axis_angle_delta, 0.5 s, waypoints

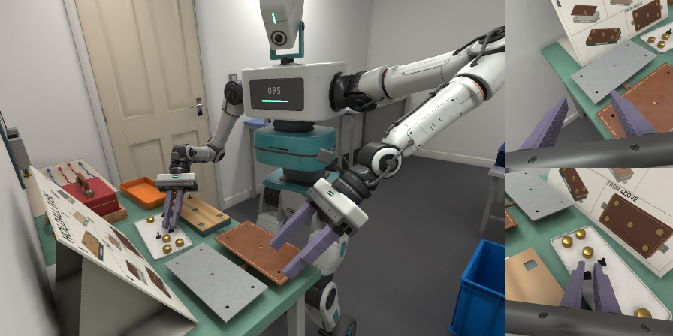R 492 -165 848, 63 43 -64, 57 -82 0, 16. L 505 260 928, 59 -46 -67, -62 -79 0, 76. Base. Camera 874 517 1281, -71 -62 -34, -63 77 -7

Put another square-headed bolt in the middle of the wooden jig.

right position: 0.0 -0.1 -0.2; rotation: -1.00 0.00 -0.06 0.5; gripper: 0.0
left position: 0.0 0.0 0.0
base: 0.0 0.0 0.0
